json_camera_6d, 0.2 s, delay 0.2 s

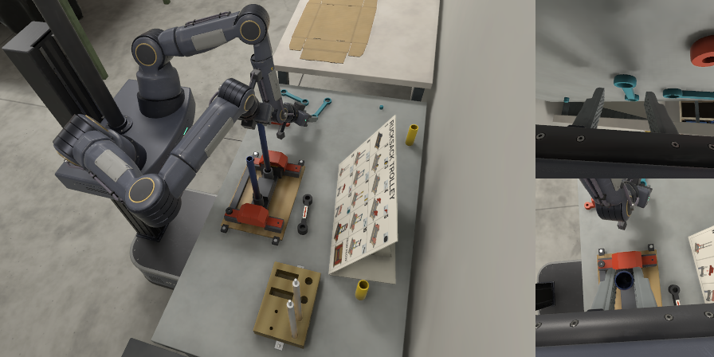R -22 -170 1104, 23 12 96, 95 19 -25, 20. L 164 -250 1482, 61 -8 79, -69 -54 49, 50. Base. Camera 1095, -10 -59 -80
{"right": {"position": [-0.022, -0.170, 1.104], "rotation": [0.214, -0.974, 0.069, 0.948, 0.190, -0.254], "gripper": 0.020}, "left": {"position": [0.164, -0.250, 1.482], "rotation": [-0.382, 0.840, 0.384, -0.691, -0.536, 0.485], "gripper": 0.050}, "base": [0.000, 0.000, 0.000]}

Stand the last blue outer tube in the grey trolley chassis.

{"right": {"position": [-0.022, -0.168, 1.107], "rotation": [0.214, -0.974, 0.069, 0.948, 0.191, -0.255], "gripper": 0.000}, "left": {"position": [0.164, -0.249, 1.481], "rotation": [-0.384, 0.841, 0.382, -0.691, -0.536, 0.485], "gripper": 0.050}, "base": [0.000, 0.000, 0.000]}
